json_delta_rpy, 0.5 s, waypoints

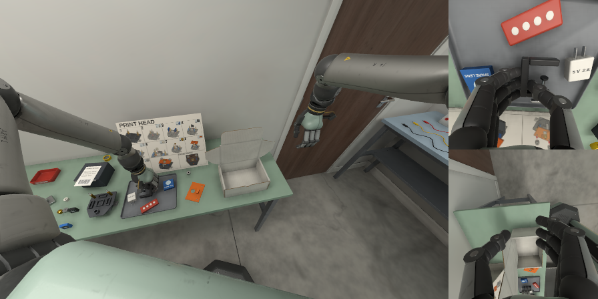R 669 -216 263, 0 0 -100, -93 -38 0, 44, tips 0 -32 145, 23 30 147, 0 30 147, -23 30 147. L 429 455 33, 1 0 -100, -39 92 0, 7, tips 0 14 145, 23 -11 146, 0 -11 146, -23 -10 147. Base. Camera 135 18 721, 66 13 -74, 20 -98 0

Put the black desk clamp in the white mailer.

{"right": {"position": {"x": -1.8, "y": -0.4, "z": 1.1}, "rotation": {"roll": -0.1, "pitch": 0.0, "yaw": -0.3}, "thumb": {"thumb_x": 0.0, "thumb_y": -0.2, "thumb_z": 0.1}, "index": {"index_x": 0.0, "index_y": 0.4, "index_z": 0.1}, "middle": {"middle_x": 0.0, "middle_y": 0.4, "middle_z": 0.1}, "ring": {"ring_x": 0.0, "ring_y": 0.4, "ring_z": 0.1}}, "left": {"position": {"x": -28.1, "y": -27.3, "z": 58.7}, "rotation": {"roll": -10.6, "pitch": -16.0, "yaw": 1.3}, "grip": 0.00, "thumb": {"thumb_x": 0.0, "thumb_y": -14.1, "thumb_z": -6.4}, "index": {"index_x": 0.0, "index_y": 7.9, "index_z": -2.9}, "middle": {"middle_x": 0.0, "middle_y": 8.0, "middle_z": -3.0}, "ring": {"ring_x": 0.0, "ring_y": 8.0, "ring_z": -3.0}}, "base": {"forward": -0.5, "left": 0.2, "turn_left": 0.0}}
